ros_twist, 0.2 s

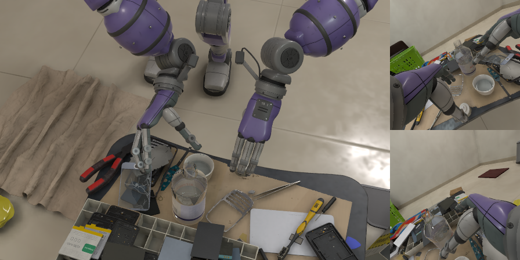R 639 123 374, 58 58 -57, 71 -71 0, 96, tips 15 -12 123, 21 106 124, 4 106 125, -13 107 122. L 562 257 344, 6 -13 -99, -100 3 -6, 86, tips 15 4 125, 21 -97 125, 4 -98 126, -13 -98 122. Camera 1307 321 1268, -64 -14 -76, -25 97 2

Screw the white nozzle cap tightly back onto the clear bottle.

right_twist: {linear: {x: 0.000, y: 0.000, z: 0.000}, angular: {x: 0.00, y: 0.00, z: 0.00}}
right_gripper: {position: 0.096}
right_thumb: {thumb_x: 0.000, thumb_y: 0.000, thumb_z: 0.000}
right_index: {index_x: 0.000, index_y: 0.000, index_z: 0.000}
right_middle: {middle_x: 0.000, middle_y: 0.000, middle_z: 0.000}
right_ring: {ring_x: 0.000, ring_y: 0.000, ring_z: 0.000}
left_twist: {linear: {x: -0.034, y: 0.019, z: 0.000}, angular: {x: 0.37, y: 0.15, z: -0.37}}
left_gripper: {position: 0.086}
left_thumb: {thumb_x: 0.000, thumb_y: 0.000, thumb_z: 0.000}
left_index: {index_x: 0.000, index_y: 0.000, index_z: 0.000}
left_middle: {middle_x: 0.000, middle_y: 0.000, middle_z: 0.000}
left_ring: {ring_x: 0.000, ring_y: 0.000, ring_z: 0.000}
